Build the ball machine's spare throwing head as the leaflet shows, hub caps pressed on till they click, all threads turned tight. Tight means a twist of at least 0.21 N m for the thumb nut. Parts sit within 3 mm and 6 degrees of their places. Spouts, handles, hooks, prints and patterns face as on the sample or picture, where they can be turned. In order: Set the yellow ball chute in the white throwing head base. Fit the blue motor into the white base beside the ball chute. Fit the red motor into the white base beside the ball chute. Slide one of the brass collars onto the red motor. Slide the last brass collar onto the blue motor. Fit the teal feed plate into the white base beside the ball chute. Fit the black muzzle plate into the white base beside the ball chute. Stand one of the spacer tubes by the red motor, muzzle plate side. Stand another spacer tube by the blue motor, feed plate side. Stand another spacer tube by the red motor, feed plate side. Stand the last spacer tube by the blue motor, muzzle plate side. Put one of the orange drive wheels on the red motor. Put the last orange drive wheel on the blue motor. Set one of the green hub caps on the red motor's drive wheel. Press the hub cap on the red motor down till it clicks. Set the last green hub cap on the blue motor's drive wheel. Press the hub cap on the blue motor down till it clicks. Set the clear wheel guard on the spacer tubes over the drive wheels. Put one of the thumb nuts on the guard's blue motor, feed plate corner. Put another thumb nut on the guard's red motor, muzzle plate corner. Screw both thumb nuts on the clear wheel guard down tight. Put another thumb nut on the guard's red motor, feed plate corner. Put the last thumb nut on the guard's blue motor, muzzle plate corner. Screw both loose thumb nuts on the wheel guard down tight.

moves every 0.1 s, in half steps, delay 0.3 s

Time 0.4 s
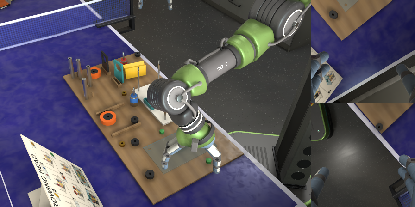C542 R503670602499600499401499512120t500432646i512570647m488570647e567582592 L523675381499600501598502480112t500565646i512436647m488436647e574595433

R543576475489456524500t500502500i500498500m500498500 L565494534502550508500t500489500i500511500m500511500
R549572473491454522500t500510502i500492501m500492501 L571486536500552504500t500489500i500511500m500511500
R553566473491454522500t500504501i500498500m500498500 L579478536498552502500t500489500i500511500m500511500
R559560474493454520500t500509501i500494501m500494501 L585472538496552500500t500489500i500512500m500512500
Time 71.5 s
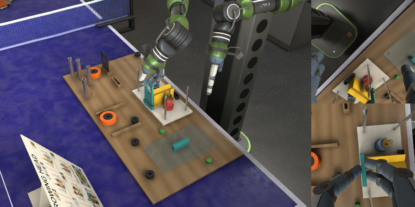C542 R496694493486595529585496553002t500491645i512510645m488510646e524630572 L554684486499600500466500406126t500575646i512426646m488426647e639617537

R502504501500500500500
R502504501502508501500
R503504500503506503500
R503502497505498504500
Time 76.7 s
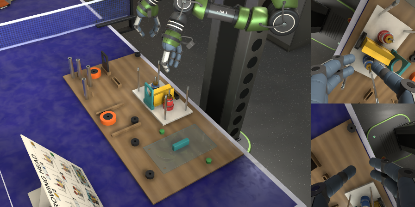C542 R494685572500600504598499518022t500479645i512519647m488519647e546625651 L514687512500600499444499417026t500522646i512479647m488478647e608635509

L412506554500516500500m500498501
L428504544500514500500
L433504542502512501500
L419506552502516501500
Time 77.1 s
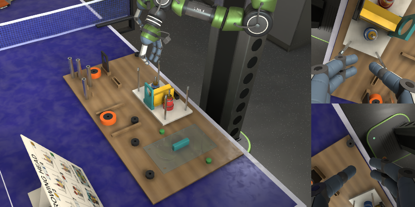C542 R494684584500600500599500512022t500479645i512519647m488519647e560617656 L495689524500600499435499424020t500519645i512482646m488482646e589638513

L404506560502518501500
L406506562502518501500
L415504554500516500500
L430504545500512500500
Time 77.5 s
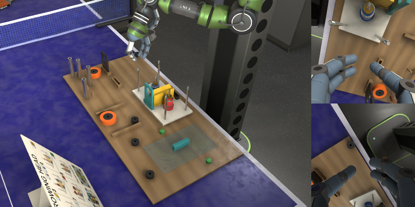C542 R494684585500600500599500512022t500479645i512519647m488519647e561617656 L483690531500600499429500430022t500520646i512481647m488481647e577637516

L434504541500512500500
L425504549502514501500
L411506556502516501500
L408506559502518501500
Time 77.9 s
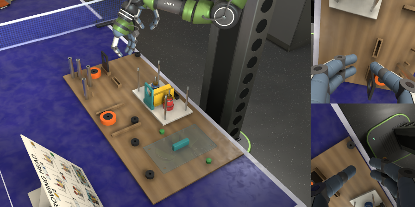C542 R494684585500600500599500512022t500479645i512519647m488519647e561617656 L469691540500600499423500436022t500520646i512481647m488481647e563635522

L415508554502516501500
L437512541502512501500
L460514526
R504498498 L481512513500504503500
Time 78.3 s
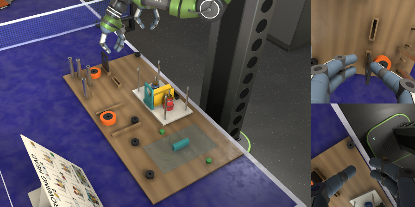C542 R494684585500600500599500512022t500479645i512519647m488519647e561617656 L456692548500600500418500443022t500520646i512481647m488481647e550630527

hold
hold
L502498501500500500500
hold
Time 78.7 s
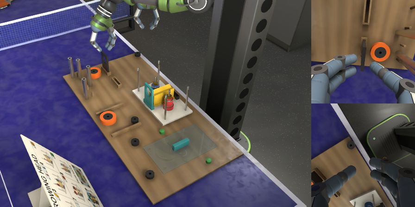C542 R494684585500600500599500512022t500479645i512519647m488519647e561617656 L447694554500600500415500447022t500520646i512481647m488481647e542625531

hold
hold
hold
R504498498 L504498495
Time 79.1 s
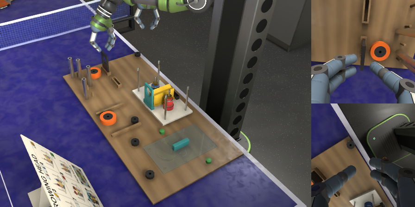C542 R494684585500600500599500512022t500479645i512519647m488519647e561617656 L447694554500600500415500447022t500520646i512481647m488481647e541625531

R505498497
hold
hold
hold
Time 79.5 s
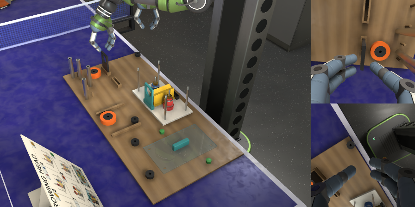C542 R494684585500600500599500512022t500479645i512519647m488519647e561617656 L447694554500600500415500447022t500520646i512481647m488481647e541625531

L504512498
L504526498
L504536498
L503536500t500495500i500504500m500504500
